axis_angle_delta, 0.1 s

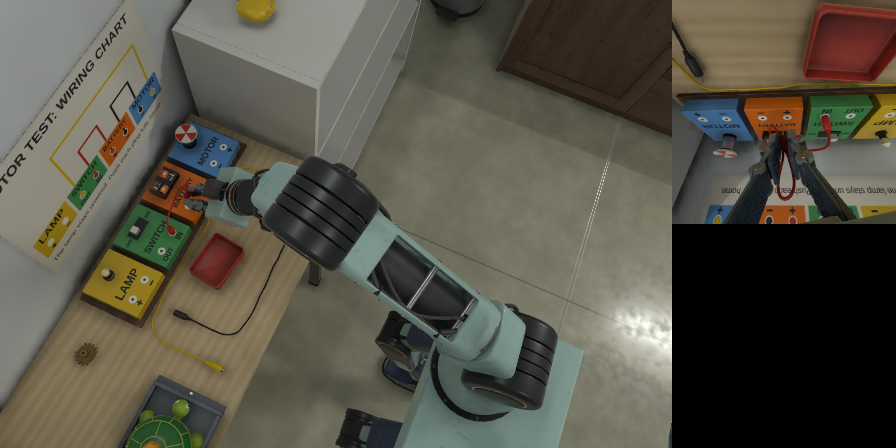R 627 -119 96, 68 -4 -73, -14 97 -18, 12. Base. Camera 237 204 1140, 10 -35 -93, -91 -40 5

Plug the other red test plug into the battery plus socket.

position: 0.7 0.3 -1.0; rotation: 0.73 0.14 -0.67 10.5; gripper: 0.0
base: 0.0 0.0 0.0
